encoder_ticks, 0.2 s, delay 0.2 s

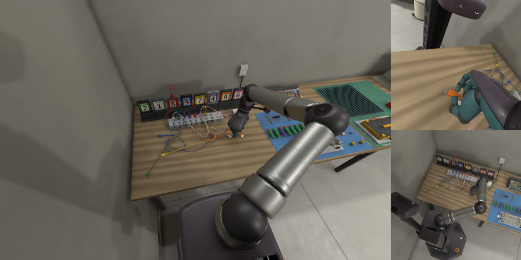R joints 59 68 59 79 -38 86 -123, 470 -193 65, 1 -17 -98, -60 79 -14, 4, tips 18 33 106, 18 60 108, 7 45 62, -10 44 55, -22 42 50. Torso joints 681. Base. Camera 16 137 760, 60 -12 -79, -19 -98 0
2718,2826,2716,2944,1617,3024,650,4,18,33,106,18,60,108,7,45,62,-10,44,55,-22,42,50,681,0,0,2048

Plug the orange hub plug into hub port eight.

2807,2830,2807,3011,1654,2839,630,0,18,43,100,20,48,101,7,45,62,-11,44,56,-21,41,51,681,0,0,2048
